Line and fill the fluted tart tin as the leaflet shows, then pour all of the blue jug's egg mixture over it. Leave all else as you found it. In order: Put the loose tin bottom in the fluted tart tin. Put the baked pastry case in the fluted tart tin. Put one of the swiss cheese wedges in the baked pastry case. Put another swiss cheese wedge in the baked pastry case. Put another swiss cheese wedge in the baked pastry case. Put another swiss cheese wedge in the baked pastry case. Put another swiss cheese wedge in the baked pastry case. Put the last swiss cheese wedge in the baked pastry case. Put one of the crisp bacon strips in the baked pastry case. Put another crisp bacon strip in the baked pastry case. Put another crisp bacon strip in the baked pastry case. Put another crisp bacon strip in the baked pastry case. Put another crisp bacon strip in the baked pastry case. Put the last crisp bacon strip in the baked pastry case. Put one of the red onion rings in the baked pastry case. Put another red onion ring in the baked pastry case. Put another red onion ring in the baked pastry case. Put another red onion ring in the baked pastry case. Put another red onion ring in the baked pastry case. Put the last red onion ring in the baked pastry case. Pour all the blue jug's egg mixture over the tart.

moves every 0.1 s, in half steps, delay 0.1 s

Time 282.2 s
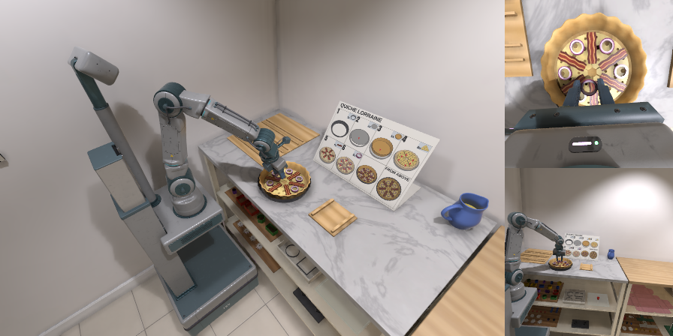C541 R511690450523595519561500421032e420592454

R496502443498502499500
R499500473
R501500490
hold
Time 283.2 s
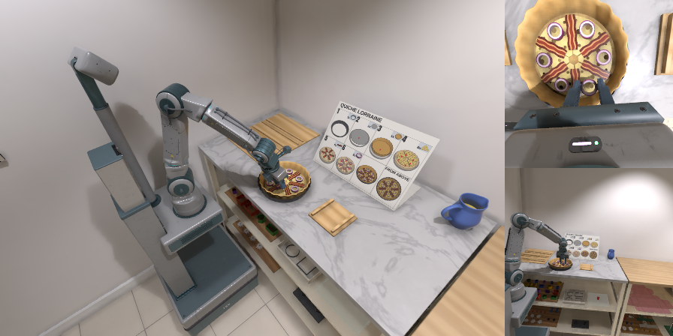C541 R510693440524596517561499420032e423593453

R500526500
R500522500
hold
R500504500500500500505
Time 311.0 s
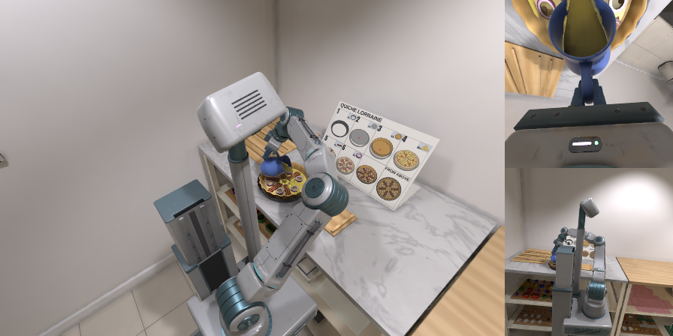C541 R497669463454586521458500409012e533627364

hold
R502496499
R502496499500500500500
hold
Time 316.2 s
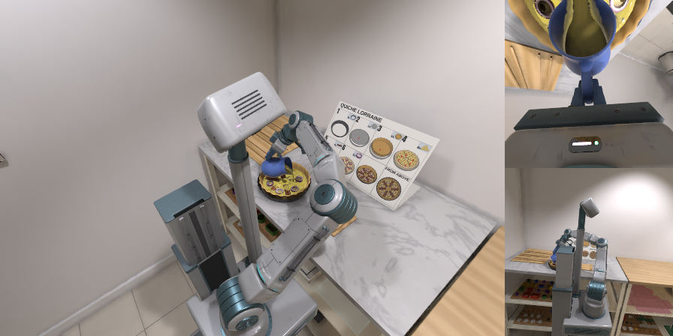C541 R499669462445580525458500409012e539630360

R501498498
hold
hold
hold
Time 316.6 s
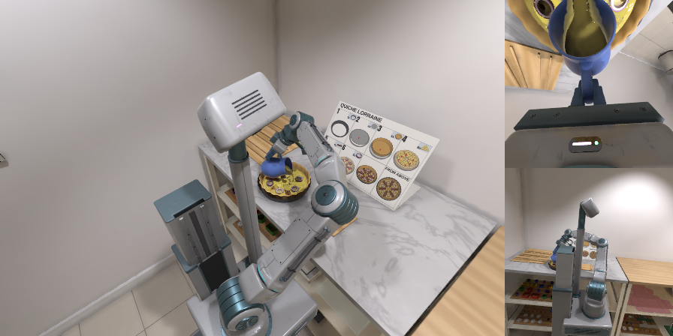C541 R499669462444579526458500409012e539630360

R502498499501500502500
hold
hold
hold
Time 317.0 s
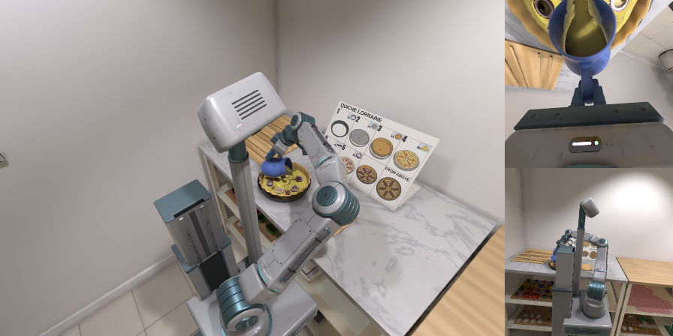C541 R500669462443578526458500409012e540631359

Re506508502
R502498499
R502498499501500502500
hold
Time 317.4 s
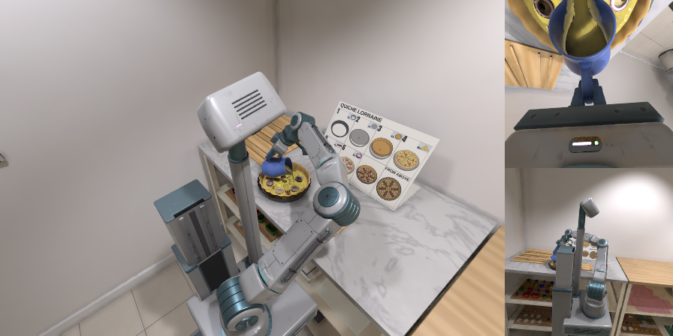C541 R500669462443578526458500409012e541632359

hold
R501496498
hold
R502498499501500502500
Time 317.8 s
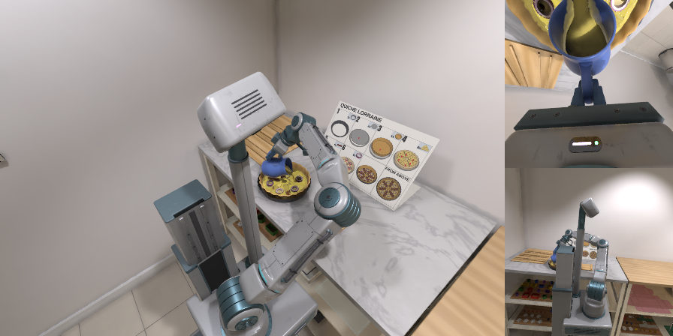C541 R500669462443577526458500409012e541632359

hold
hold
R501496498
hold
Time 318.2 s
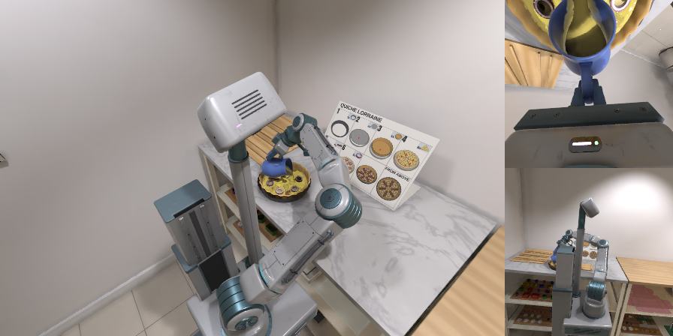C541 R500669462442577527458500409012e542633359

R502498499499500502500
hold
R501498498501500502500
hold
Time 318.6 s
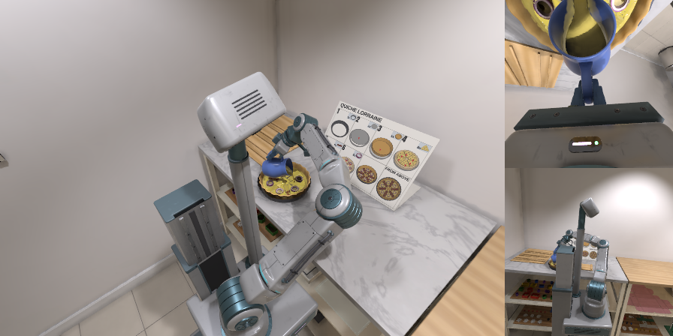C541 R501669462441576527458500409012e542633359

hold
R502498501
R502498499501500502500
hold
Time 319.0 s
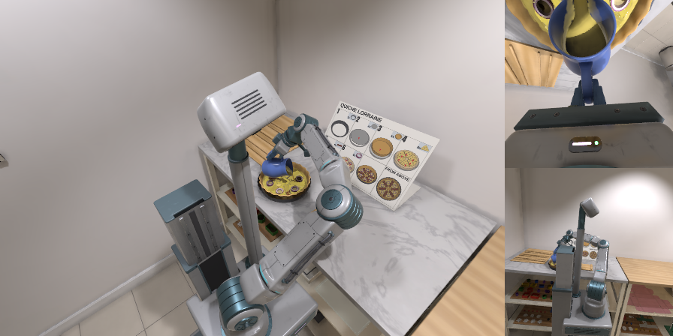C541 R501669461440576527458500409012e542633358

hold
hold
R501498498
R502498499501500502500
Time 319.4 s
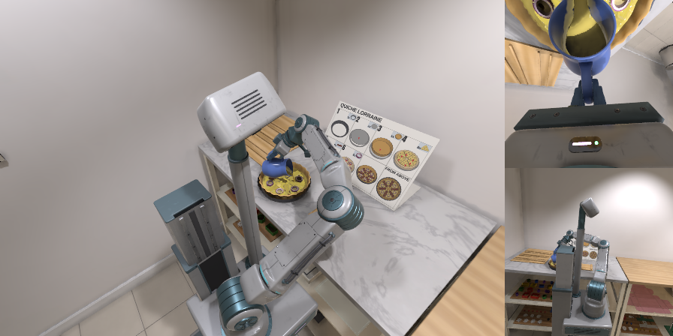C541 R501669461440575528458500409012e543634358

hold
R502498499
hold
R501496498499500502500
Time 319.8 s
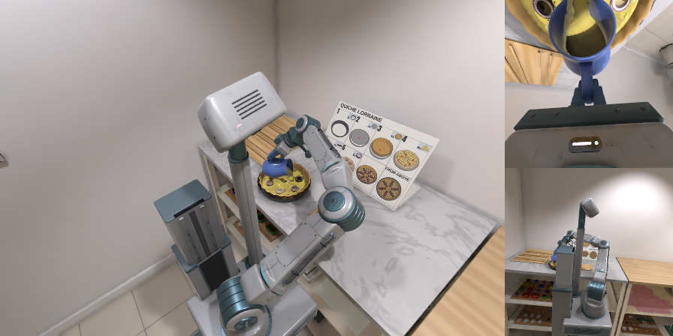C541 R501669461439574528458500409012e544635357

R502498499
R502498499501500502500
hold
R501498498
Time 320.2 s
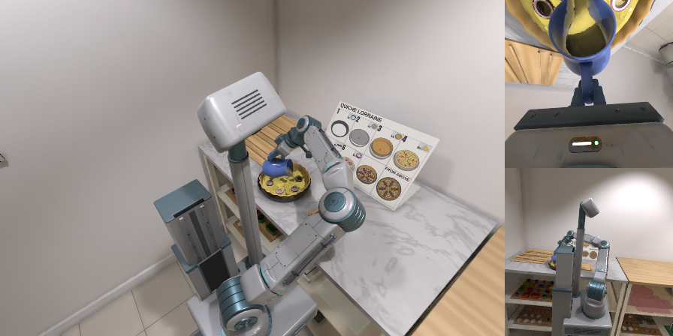C541 R502669461438573529458500409012e544635357

R501498498
R501498498501500502500
hold
R502498499
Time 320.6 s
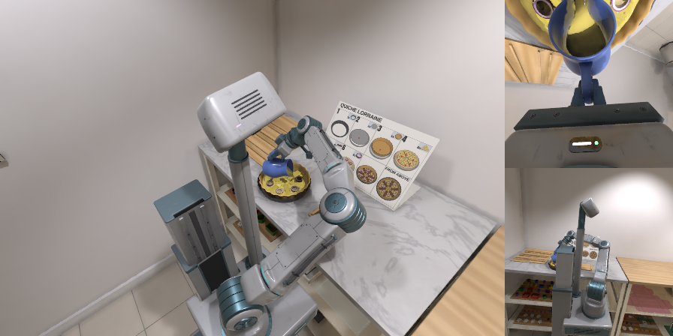C541 R502669461437572529458500409012e544635357

hold
R502498499499500502500
hold
R501498498501500502500
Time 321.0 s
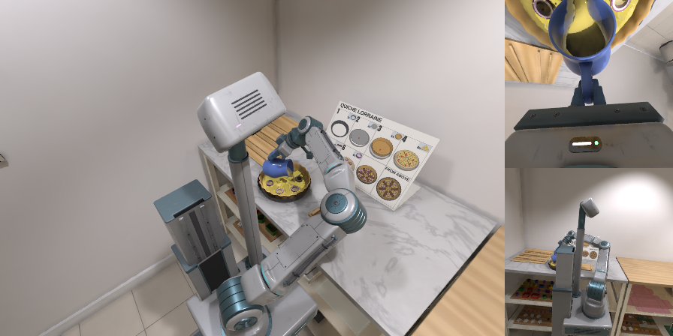C541 R502669461436571529458500409012e545636356

R501498498
hold
R502498499
R501498498501500502500
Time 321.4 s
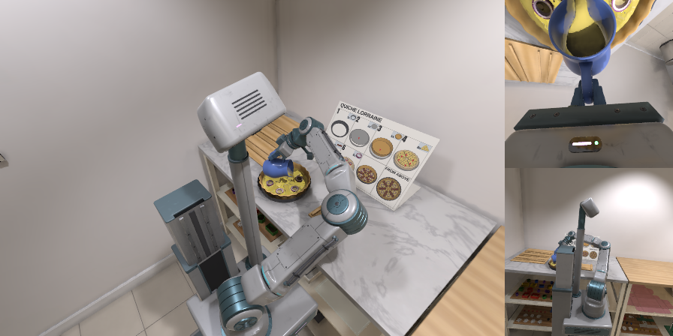C541 R502669461436571530458500409012e545636356

hold
R502498499
hold
R502496499501500502500
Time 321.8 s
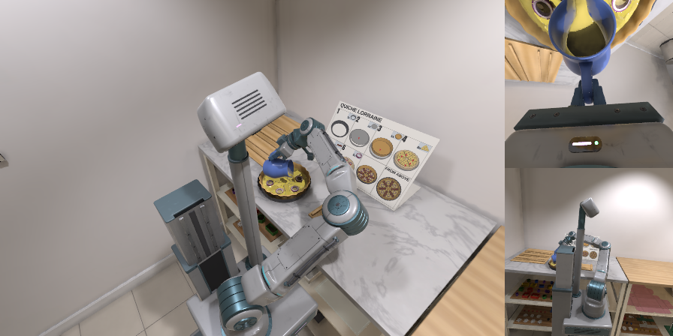C541 R503669461435570530458500409012e546637356

hold
R501498498
hold
R501498498499500502500
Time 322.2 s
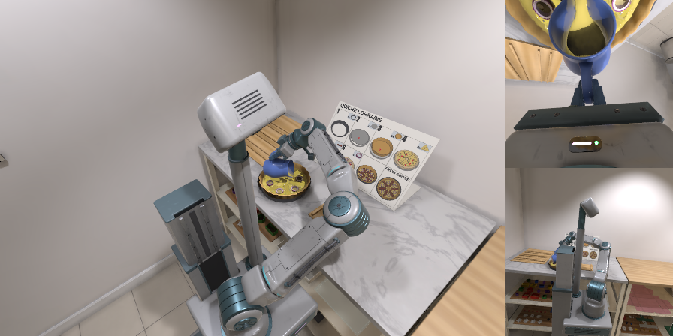C541 R503669460434569530458500409012e546637355

R502498499501500502500
R502498499
R501498498
R501498498499500502500
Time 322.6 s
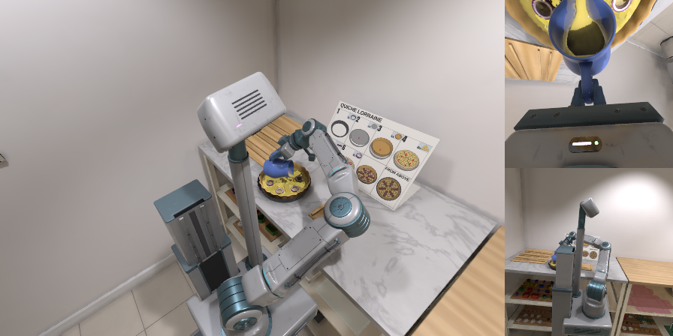C541 R503669460433568531458500409012e547638355

hold
R502498499501500502500
hold
hold
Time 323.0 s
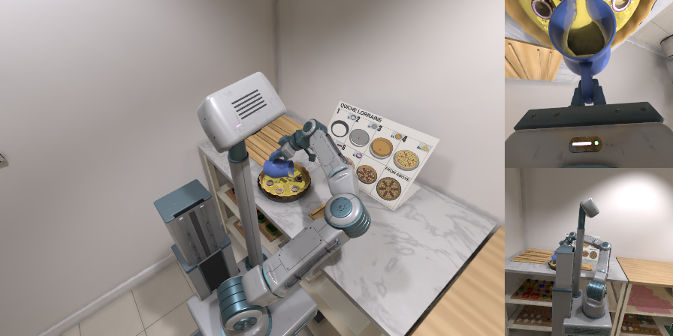C541 R504669460433567531458500409012e547638355

R502498499
R502498499501500502500
hold
R501498498
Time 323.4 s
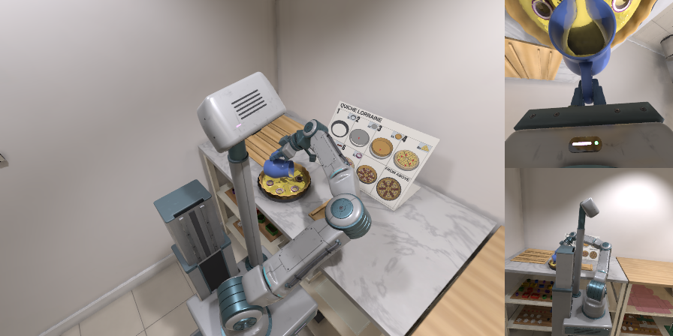C541 R504669460432566531458500409012e548639354

hold
R501496498499500502500
R502498499501500502500
R502498499
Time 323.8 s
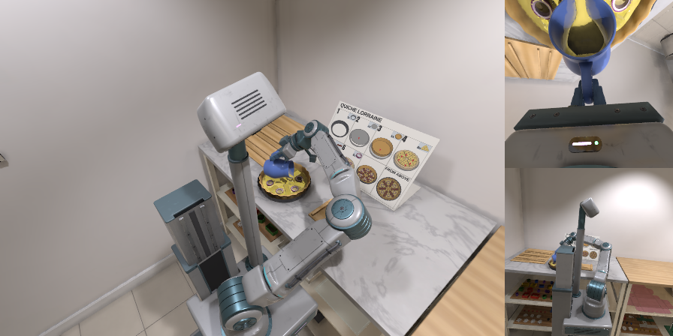C541 R504668460431566531458500409012e548639354

hold
R501498498499500502500
hold
hold
